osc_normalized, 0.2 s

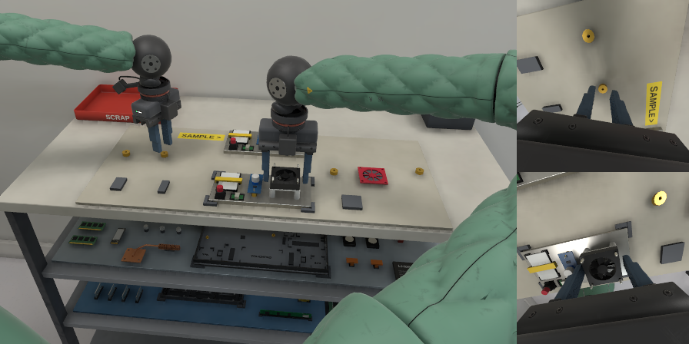R 701 -167 54, -1 0 -100, 16 -99 0, 70. L 770 141 46, 0 0 -100, 97 -26 0, 28. Camera -11 -280 569, 79 19 -58, 24 -97 1

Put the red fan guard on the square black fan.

[0.003, 0.002, 0.012, 0.000, 0.000, 0.000, -0.27, 0.000, -0.001, 0.000, 0.000, 0.000, 0.000, 0.50]
